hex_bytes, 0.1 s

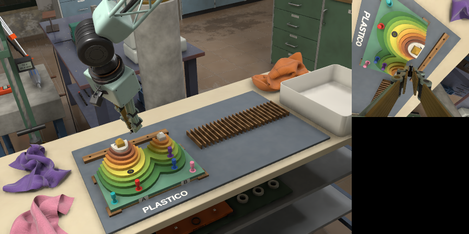R -183 571 921, 9 92 38, -75 -19 64, 12. Camera 751, -5 52 85, 100 9 0

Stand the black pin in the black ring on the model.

84F7CA7A07B675A75FFFF
